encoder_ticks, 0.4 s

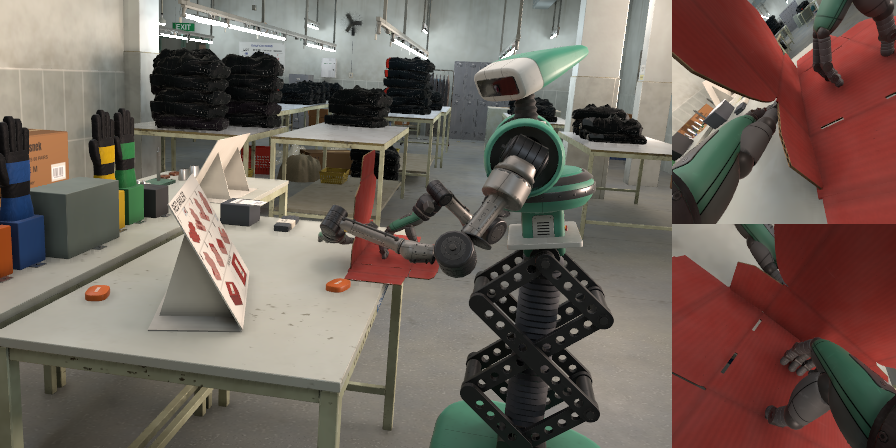R joints 23 14 -55 125 -10 -99 52, 378 16 797, 0 1 -100, 100 4 0, 62, tips 15 9 124, 22 88 126, 3 85 125, -12 85 122, -28 87 109. L joints 33 28 -18 85 80 -75 -63, 533 134 785, 7 -27 -96, -24 93 -28, 28, tips 57 -104 73, 26 -140 101, 4 -154 102, -17 -142 101, -39 -121 88. Torso joints 216. Base. Camera 72 1936 1305, 25 -95 -21, -96 -26 5
2305,2210,1427,3470,1934,926,2638,62,15,9,124,22,88,126,3,85,125,-12,85,122,-28,87,109,2428,2365,1844,3015,2957,1193,1326,28,57,-104,73,26,-140,101,4,-154,102,-17,-142,101,-39,-121,88,216,0,0,2048

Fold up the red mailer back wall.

2304,2207,1434,3449,1953,926,2631,65,15,9,124,21,87,126,3,90,127,-12,86,122,-27,87,109,2506,2387,1867,2860,2983,1151,1234,31,61,-102,75,26,-143,98,4,-154,102,-17,-145,97,-40,-122,86,215,0,0,2048
